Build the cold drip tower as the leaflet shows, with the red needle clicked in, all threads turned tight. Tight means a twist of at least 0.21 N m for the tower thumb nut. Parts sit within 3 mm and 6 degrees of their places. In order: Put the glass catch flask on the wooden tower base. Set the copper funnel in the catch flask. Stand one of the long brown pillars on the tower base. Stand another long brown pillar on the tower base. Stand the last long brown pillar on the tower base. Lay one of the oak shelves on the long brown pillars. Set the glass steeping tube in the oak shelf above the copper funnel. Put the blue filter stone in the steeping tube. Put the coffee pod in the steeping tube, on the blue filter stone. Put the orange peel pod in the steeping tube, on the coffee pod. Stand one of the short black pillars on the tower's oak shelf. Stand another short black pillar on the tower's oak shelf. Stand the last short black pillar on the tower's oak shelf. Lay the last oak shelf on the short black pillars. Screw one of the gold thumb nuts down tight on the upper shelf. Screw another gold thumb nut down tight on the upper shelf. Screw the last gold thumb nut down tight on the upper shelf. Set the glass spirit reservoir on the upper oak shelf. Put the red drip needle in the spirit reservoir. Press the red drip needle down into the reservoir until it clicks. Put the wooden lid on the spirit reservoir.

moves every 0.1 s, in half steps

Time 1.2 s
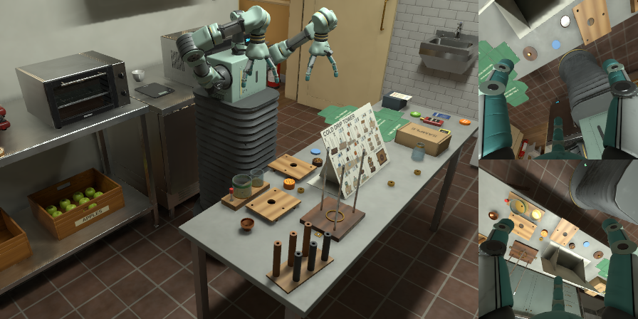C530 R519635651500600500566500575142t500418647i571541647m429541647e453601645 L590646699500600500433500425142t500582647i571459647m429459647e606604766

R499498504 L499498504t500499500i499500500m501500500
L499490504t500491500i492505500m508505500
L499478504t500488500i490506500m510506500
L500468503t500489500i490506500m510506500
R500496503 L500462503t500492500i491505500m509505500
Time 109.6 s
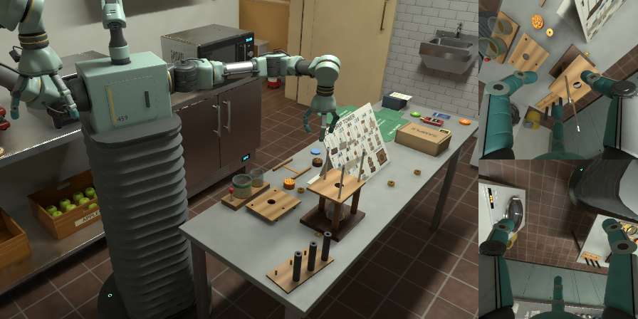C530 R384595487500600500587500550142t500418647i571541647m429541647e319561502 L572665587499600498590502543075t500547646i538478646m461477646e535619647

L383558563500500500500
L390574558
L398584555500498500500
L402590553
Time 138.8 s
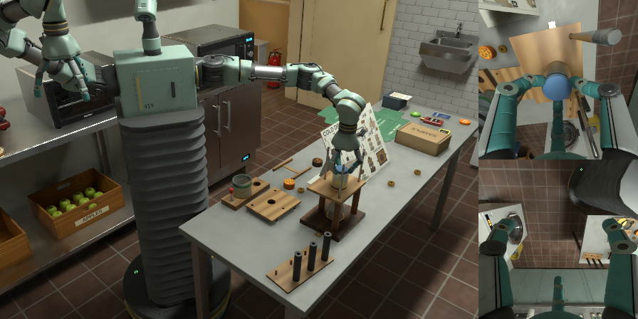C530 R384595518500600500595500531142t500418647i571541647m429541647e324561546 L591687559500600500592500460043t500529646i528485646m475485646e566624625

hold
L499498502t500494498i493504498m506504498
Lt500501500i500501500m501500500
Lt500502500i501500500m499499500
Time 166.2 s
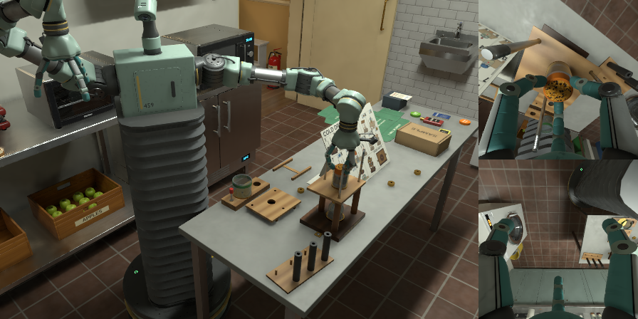C530 R384595518500600500595500531142t500418647i571541647m429541647e324560546 L591686560500600500529500404043t500529646i525486646m473485646e566629626

L496506502i488509495m514507495
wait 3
Lt500492497i490506496m510506496
Lt500497499i497502499m503502499
Lt500501500i501500500m499500500
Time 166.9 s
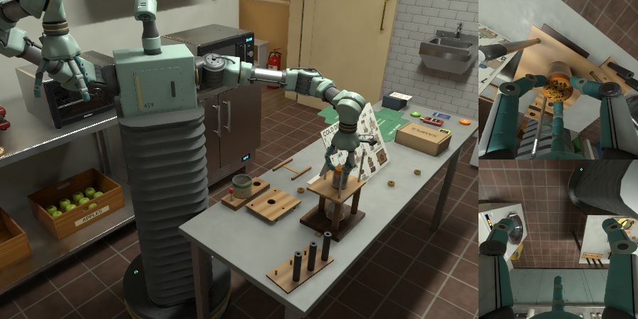C530 R384595518500600500595500531142t500418647i571541647m429541647e324560546 L591686560500600500529500404045t500530646i527486646m473485646e565630626

Lt500502500i502499500m498499500
Lt500503500i502499500m497498500
Lt500504500i503498500m497498500
Lt500506500i505496500m496497500
hold
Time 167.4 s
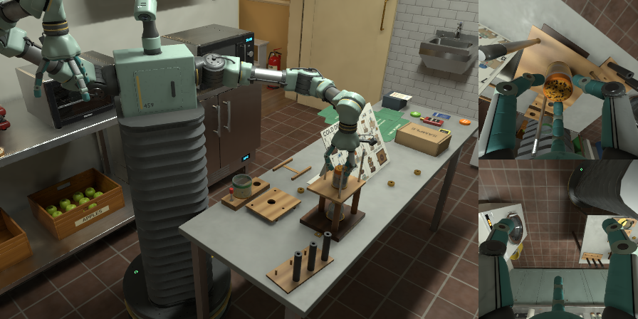C530 R384595518500600500595500531142t500418647i571541647m429541647e324560546 L591686560500600500529500404054t500535646i530483647m469482646e565630626

Lt500503500
hold
Lm499500500
hold
L499494502
L499480502
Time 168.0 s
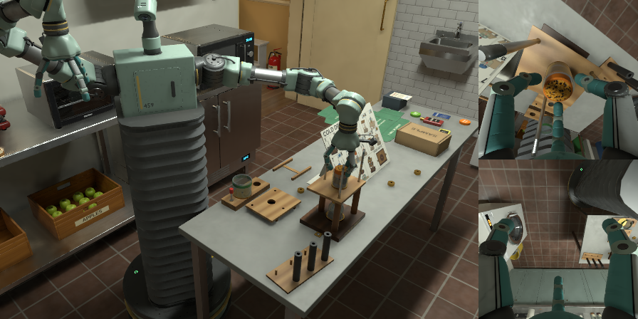C530 R384595518500600500595500531142t500418647i571541647m429541647e324560546 L591686560500600500529500404060t500538646i533481647m467481646e565630626

L497460500
L496436502
L496416502
L497404503
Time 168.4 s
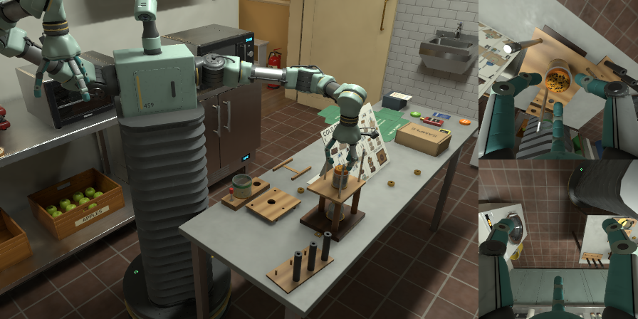C530 R384595518500600500595500531142t500418647i571541647m429541647e324560546 L591678560500600500529500404060t500538646i533481647m467481646e566627626

L496402502
L496414502
L496432502
L499456502
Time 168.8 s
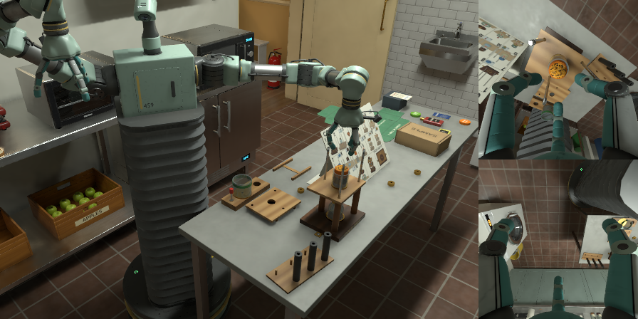C530 R384595518500600500595500531142t500418647i571541647m429541647e324560546 L591664560500600500529500404060t500538646i533481647m467481646e566621624

hold
hold
L496496502
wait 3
B500500499
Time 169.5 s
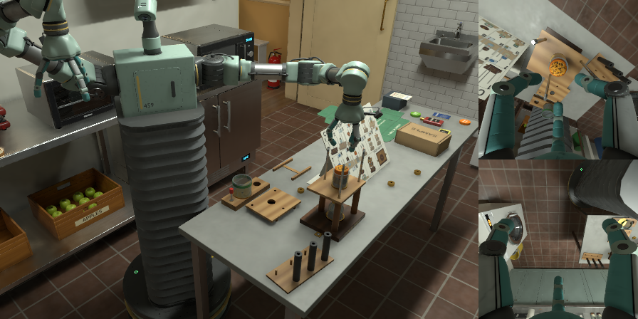C530 R384595518500600500595500531142t500418647i571541647m429541647e324560546 L591661560500600500529500404060t500538646i533481647m467481646e566620624

B499501494
B497504483
B494508470
B491510459
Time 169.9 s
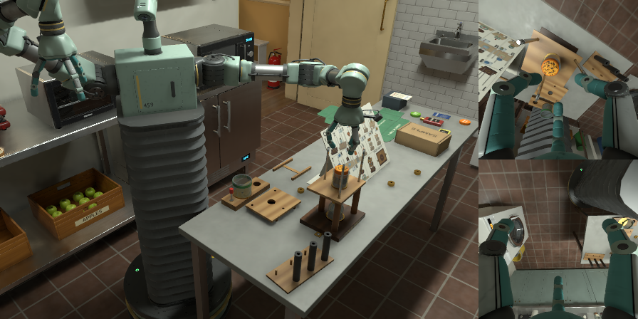C530 R380595521500600500597500526142t500418647i571541647m429541647e322560553 L589661552500600500525500403060t500538646i533481647m467481646e567620618

B490513449
B489515440
B487517432
B486518427
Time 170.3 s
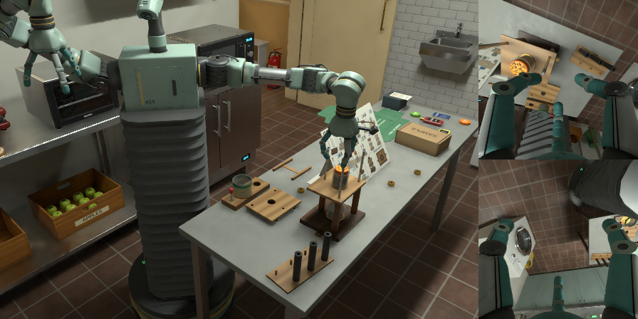C530 R367595536500600500600500509142t500418647i571541647m429541647e315560577 L579661531500600500508500400060t500538646i533481647m467481646e568620599

B486519424
B486519423
B486519424
L499496502499500502500 B486518427
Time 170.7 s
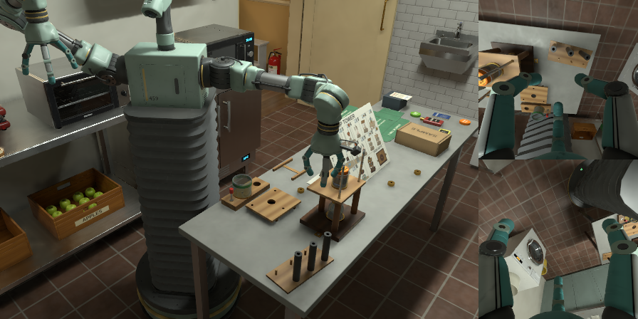C530 R355595559500600500599500485142t500418647i571541647m429541647e314561611 L559661505500600500484500401060t500538646i533481647m467481646e565620574

B487517432
B488515439
B490513447
B492510457
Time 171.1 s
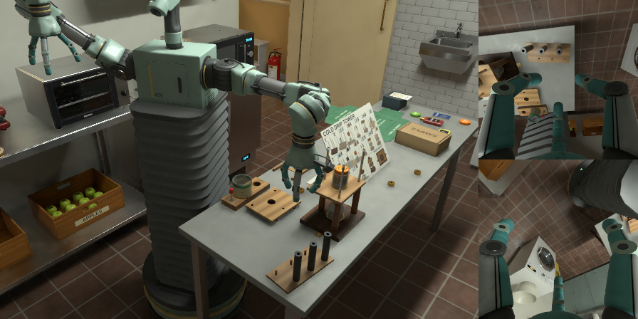C530 R349595579500600500594500467142t500418647i571541647m429541647e318561638 L540661488499600500466499406060t500538646i533481647m467481646e558620554

L497498503 B494507469
B496505481
hold
hold
